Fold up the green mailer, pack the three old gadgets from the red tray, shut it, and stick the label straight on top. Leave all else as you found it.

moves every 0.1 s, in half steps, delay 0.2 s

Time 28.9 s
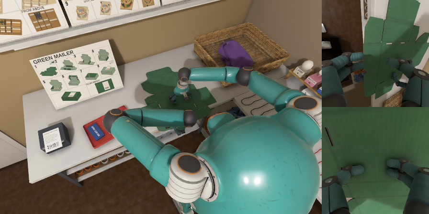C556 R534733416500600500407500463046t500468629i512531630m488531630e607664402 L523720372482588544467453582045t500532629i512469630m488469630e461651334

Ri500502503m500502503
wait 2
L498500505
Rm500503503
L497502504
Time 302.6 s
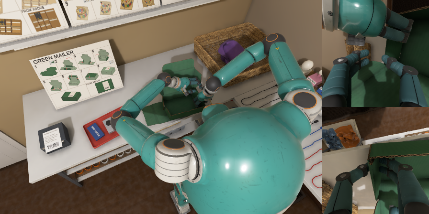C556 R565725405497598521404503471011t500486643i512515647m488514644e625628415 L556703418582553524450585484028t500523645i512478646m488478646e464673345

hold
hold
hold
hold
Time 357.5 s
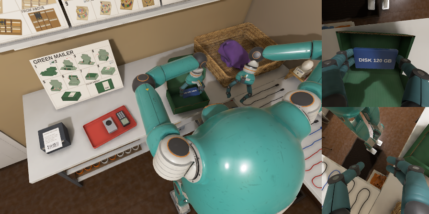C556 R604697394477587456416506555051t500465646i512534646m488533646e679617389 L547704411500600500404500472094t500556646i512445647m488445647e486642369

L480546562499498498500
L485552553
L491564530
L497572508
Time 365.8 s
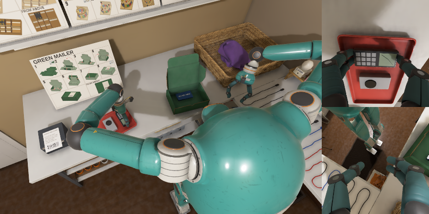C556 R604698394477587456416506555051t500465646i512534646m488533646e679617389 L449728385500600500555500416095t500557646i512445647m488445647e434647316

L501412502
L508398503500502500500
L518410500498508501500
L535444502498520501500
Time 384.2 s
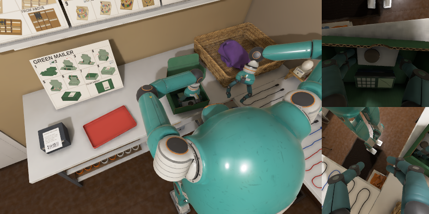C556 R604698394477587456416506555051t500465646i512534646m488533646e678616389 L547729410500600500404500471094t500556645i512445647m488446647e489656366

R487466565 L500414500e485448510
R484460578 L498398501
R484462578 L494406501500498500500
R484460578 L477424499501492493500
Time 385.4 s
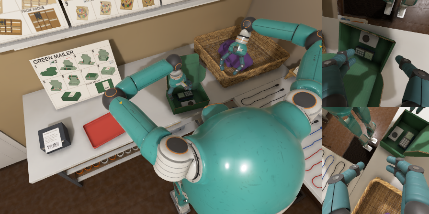C556 R597680428477586455416506554051t500465646i512534646m488533646e662616402 L528695403525596509420526447093t500556645i512445647m488446647e458644353

L443480487500478473500
L446480487501478475500
L444478488502476474500
L441476490503476476500
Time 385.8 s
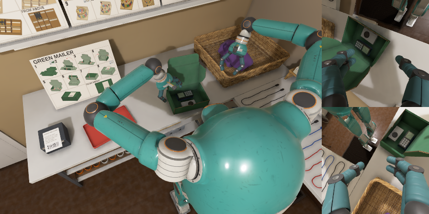C556 R597680428477587455416506554051t500465646i512534646m488533646e662616402 L516689400542589516437541435093t500556645i512445647m488446647e444645337

L435474493505474479500
L432472495506472481500
L437472496506474481500
L462482497503484489500
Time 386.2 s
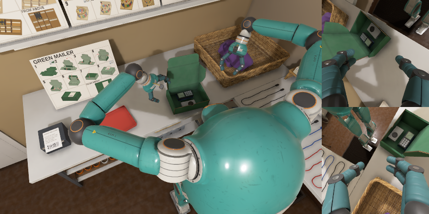C556 R597680428477587455416506554051t500465646i512534646m488533646e662616402 L503683398552581528458553426093t500556645i512445647m488446647e435645320

hold
L499500503
L501502502500500500500
L500500500
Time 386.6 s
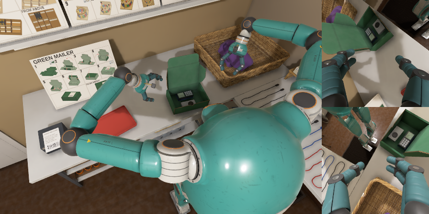C556 R597680428477587455416506555051t500465646i512534646m488533646e662616402 L496680398554576535469557424093t500556645i512445647m488446647e432644310

R495502503 L500500504t500495500i500504500m500504500
R467514524495504496500 L502496535494498501500i500505500m500505500
R439530547490510494500 L505496567488496502500i500505500m500505500
R428546560489510492500 L510504585485494501500t500497500i500505500m500505500
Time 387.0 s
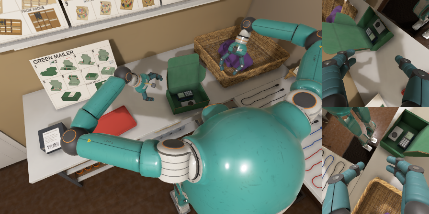C556 R596681429477587455417506555051t500465646i512534646m488533646e661616402 L496680399554577535469557423089t500554645i512447647m488447647e432644311

R431552558489510492500 L513512586485492501500i500505500m500504500e542500589
R439550552491510491500 L515512578488492502500t500498500
R444548549492508493500 L514510571488492504500t500497500i500502500
R459536535495506496500 L513514572488492502500t500499500i500502500m500502500
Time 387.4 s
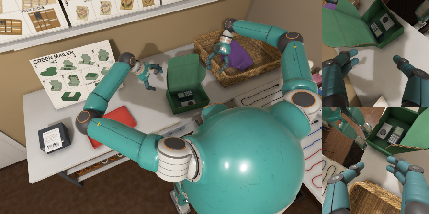C556 R581690441479584450422517560051t500465646i512534646m488533646e641625412 L498681417552580529473547416080t500550645i512453647m488453647e439645329

R481518515 L512516579488492502500t500494500i500506500m500506500
R498502505502500499500 L512510559490494503500t500499500i500502500m500502500
L508504525t500499500i500499500m500499500
R502498499500500500500 Li500497500
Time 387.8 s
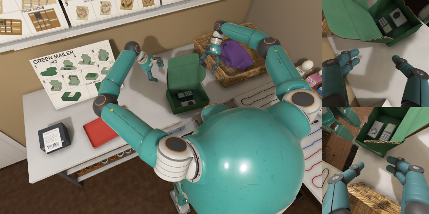C556 R574696447480583448424521562051t500465646i512534646m488533646e624633415 L501684433550583523477538411073t500547645i512457647m488456647e451645346

R499500498
R484500495 L513500504
R463500490500498500500e479494502 L538500512503500501500
R450500486e469494500 L552498514503502501500
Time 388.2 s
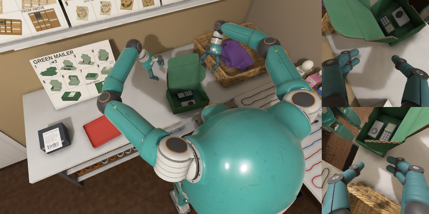C556 R574696447480583448424521562051t500465646i512534646m488533646e623633415 L501685434550584523478538410075t500547645i512455647m488455647e454644349

R447500485 L550498514
R461498491 L537496510502500499500
hold
R497500499 L503502501
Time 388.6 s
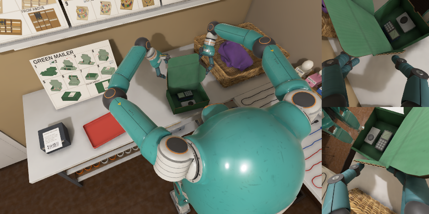C556 R563696444481583448423521561051t500465646i512534646m488533646e618632415 L512684437550584523477539411075t500547645i512454647m488455647e459644353

hold
hold
R497500499501498502500 L502500499
R488498490506494503500 L513498495509504500500
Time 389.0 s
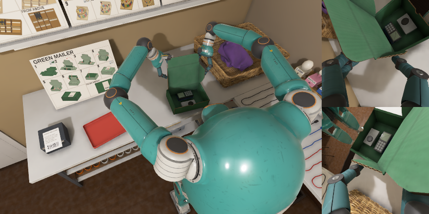C556 R562696444481583448424521561051t500465646i512534646m488533646e616633415 L513684438550583524477539411075t500547645i512454647m488455647e460645354

R480496483511490508500 L526494489520510499500
R487494484512490510500 L523492484521510498500t500500501
R497496486509492509500 L512494480519510497500
R501496488509496509500 L506496481518510495500e473508474
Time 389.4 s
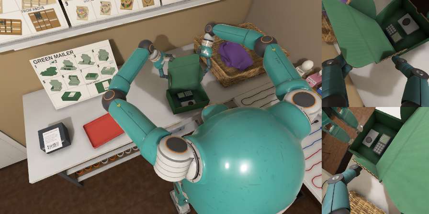C556 R560695441480585451420514558052t500465646i512534646m488533646e619631415 L516684436551581529473547416076t500548645i512454647m488455647e458646352

R503496487510496511500 L506498481518510495500
R505496484511496512500i500499501 L508498476518510495500
R508498480513498516500 L508498469521510493500t500499500
R509498478514500518500t500501499e562482488 L509500466521510493500
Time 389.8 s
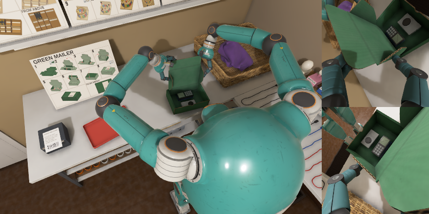C556 R560695438475587458416503555052t500465646i512535646m488533646e630628414 L518682431556575536468560427076t500548646i512454647m488455647e451649345

R509498478515500517500i500498500 L509502466521512496500t500498499
R508500480513498516500 L508504467520514494500
R508504480513498516500 L508508467520516494500
R507504478514498518500t500501500 L508508469520516494500
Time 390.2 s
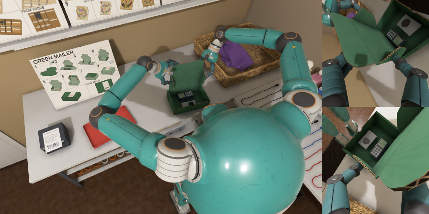C556 R562695434465587466417488554051t500465645i512534647m488533646e640625412 L520683425561567542464571439076t500547646i512454646m488455647e447653338

R510504479514496518500i500500499 L508508469521516496500
R510506479511494517500 L508512469519518497500
R508508480511494517500t500501501 L509514470516520496500
R506510481511494517500t500500501 L508514471516520496500
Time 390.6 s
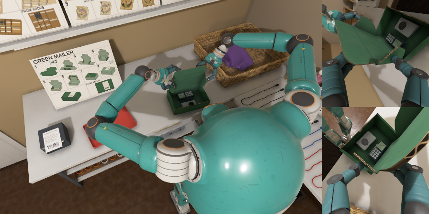C556 R563696429454585473418472550050t500466645i512533647m488533646e651625409 L522684418568559544460580455075t500546645i512454647m488455647e443658330

R509512482511492517500 L508516471517520498500
R509512482511492517500 L508518471516522501500t500500501
R507512483511490517500 L509520473516522501500t500501501
R507514483511490517500 L508522476514522502500
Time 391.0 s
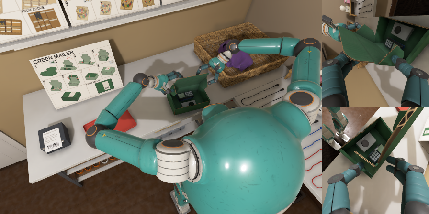C556 R565698425445580477420458543051t500465646i512533646m488533646e659627406 L524687411575553540455585472075t500546645i512454647m488455647e442664324

R507516483511488517500 L508522476514522502500
R506516486510488515500 L507522478515524503500
R504516487509488513500 L507522478513522504500i500501500
R503510492505492509500 L504514487506514503500
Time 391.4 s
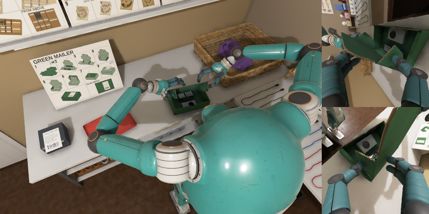C556 R566701421437574478423444532051t500465646i512533646m488533646e665631402 L525692406580550533450586490076t500547646i512453647m488455647e443669321

Rt500500499 Li500502500
R500500500500500500500
hold
Lt500499499
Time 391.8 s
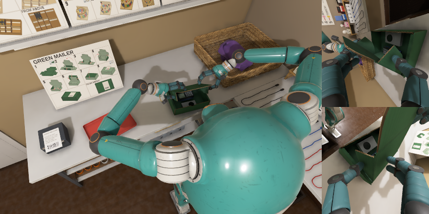C556 R566702420434572477425439526051t500465645i512533646m488533646e667634401 L526694404581551529448585498076t500548646i512453647m488455647e444671321

R502502499t500496500i500505500m500505500 L501502497501500502500
R510506493502494504500t500487500i500513500m500513500 L504506482497498515500
R520510487506490508500t500483500i500518500m500518500 L508508467492494529500i500503500
R524512490507488510500t500486500 L507508465491494534500
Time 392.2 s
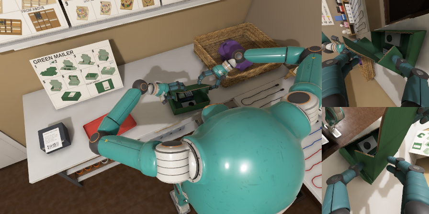C556 R566703420434572477425439526055t500463645i512535646m488535647e667634401 L526695403580552529446584497076t500547645i512453647m488454647e444671321

R521514493507488510500i500508500 L503512471488496533500e491450525
R516516496507488510500 L500512478488496533500
R510512502506488508500e503510496 L501510479489496535500
R493490531505490504500e482504514 L503512480489496535500
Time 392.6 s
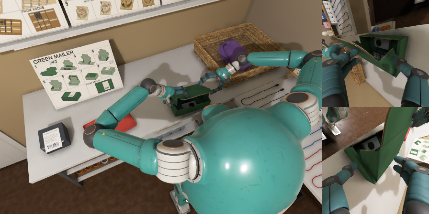C556 R571706418431567474428432515087t500447645i512551646m488551647e672638397 L527698395561575526425565487075t500547645i512454646m488454647e441659325

R476468558505492502500e465500527 L503512480489496535500
R468474546511486499500 L504514482489496535500
R465486520519476497500 L503514485489496535500
R465498502522472495500 L506514486489496535500
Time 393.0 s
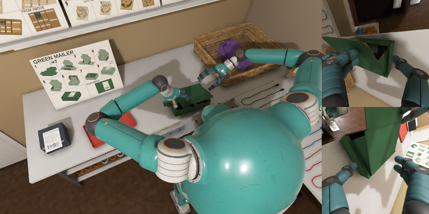C556 R568702425431567472429430507088t500447645i512551646m488552646e668639400 L527701391542588521413546480075t500547645i512454646m488454647e443655332

R462500497524472494500 L507514487489496535500i500501501
R461502495522472495500 L508516489489496535500
R460502496523472497500 L509516491489496535500
R462502497523472497500 L510516493488496533500
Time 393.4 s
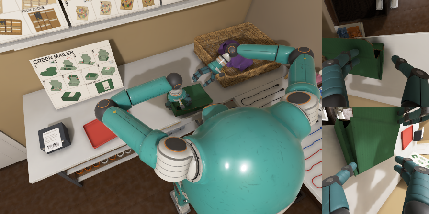C556 R561702426439574470429433480088t500447645i512551646m488552646e659639405 L528704388517598514406520474075t500547645i512454647m488454646e451651344

R461500495522470495500 L508516494490496532500
R459502494522470495500e453490518 L504510495493498522500
R459502494523472497500 Li500500499
R459500494523472497500
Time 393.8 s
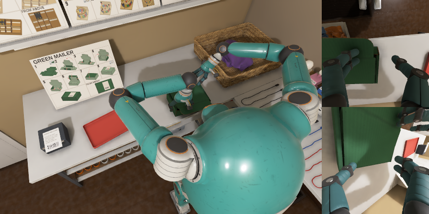C556 R552703425448580470435440453088t500447645i512551646m488552646e650639409 L530708387493600506405495470075t500547645i512455647m488454647e463649356

R461504495522472495500
R464504496525472496500
R467510497525472496500
R471534497522478495500
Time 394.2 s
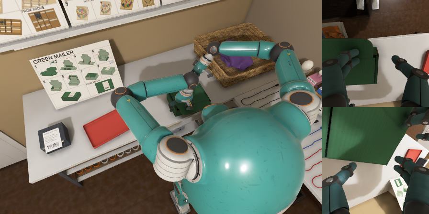C556 R544703424456586475446452431088t500447645i512551646m488552646e640637413 L529708386492600505405493470075t500547645i512455646m488454647e465648357

R477556499521486493500 L500502500i500499500
R489556492517492493500e475508504
R498540488512498496500
R502520490507500496500
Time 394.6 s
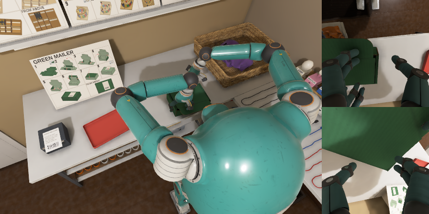C556 R539713423463592484456468416088t500447645i512552646m488552646e630639414 L529708386492600505405494471075t500547645i512455646m488454647e465649357

R503508492505500497500 L506500499
L530506489
L552514478
L541514474
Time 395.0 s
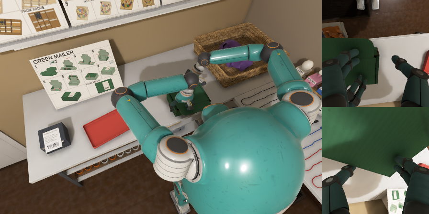C556 R539716422465593488456472414088t500447645i512552646m488552646e630639414 L532709385492600505405494470075t500547645i512454646m488454647e467649358

L519512476
L505508484
hold
Li500500501
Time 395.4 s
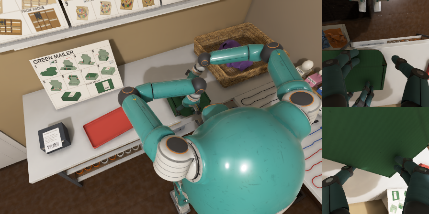C556 R539716422465593488456473414088t500446645i512552646m488552646e629639414 L538711381492600505405493471075t500547645i512454646m488454646e471652360

hold
Rt500501501 L501504497
R499500498500496500500 L509522486500496500500
R499500498500492500500 L515540477500494500500
L512546480500496500500
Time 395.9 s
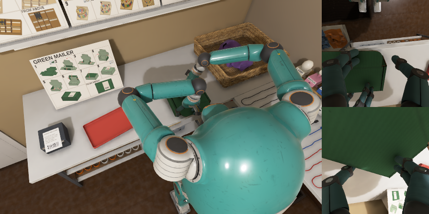C556 R539716422465593488456473414089t500446645i512552646m488552646e629639414 L538711381492600505405494470075t500547645i512454647m488454646e471652360

L504548491
L499550498m500497501
Rt500500499 L499544498i500500499
R499498503494500501500 L499528503
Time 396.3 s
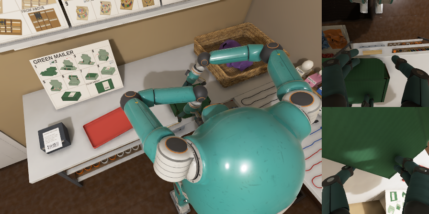C556 R539716421465593487459472413088t500447646i512552646m488552646e629639414 L541720377492600505406494467075t500547645i512454647m488456646e472658359

R502494504487502505500 L499512507
R503492505480504508500t500502500 L496500513
R503490510473506509500 L492488520
R500490509471508508500 L491478522
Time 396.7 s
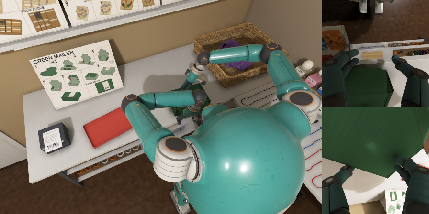C556 R539715422463591481459466415090t500445645i512552646m488552646e630642414 L540726377492600505405494468076t500547645i512454646m488453647e473661358

R500492504472510508500t500506500 L493472522
R501496502477510507500t500508501 L493468522m500499500
R500498500482510505500t500510501 L493468522
R500500496489506501500t500511501 L493468522
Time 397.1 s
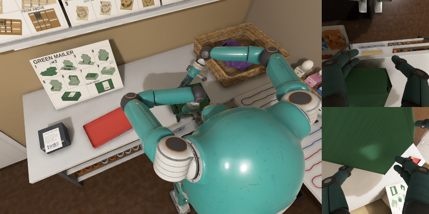C556 R539713424457584468458450425094t500441644i512552646m488552646e631646413 L539723380492600504405494469075t500547645i512454646m488454647e472659359

Rt500512501 L493468522
Rt500512501 L494466519505496502500
Rt500512501 L495468516512496505500
L493474517516498505500
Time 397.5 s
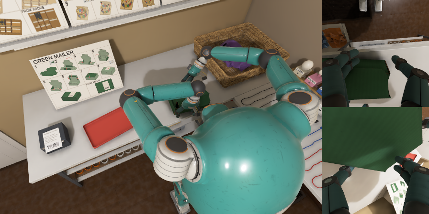C556 R539712425453581464456444430091t500444645i512552646m488552646e631648413 L538716383492600505405494469075t500547645i512454646m488454647e472655360

R500502496 L493482522516498505500
L492490524516496505500
R502508490503496496500 L492494524515496503500
R503512487511494494500t500503500i500496501 Lm500499499
